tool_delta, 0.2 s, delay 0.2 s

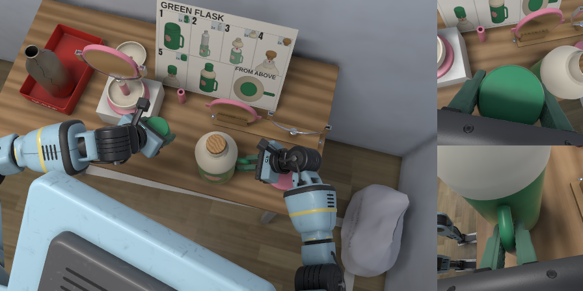R 70 1171 301, -72 69 13, 19 1 98, 14. L -152 1009 352, 35 83 44, 77 1 -64, 64. Base. Camera 2024, 0 96 29, 100 0 0

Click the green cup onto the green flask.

R500500500500500500487 L565576483497500505490 B500500500
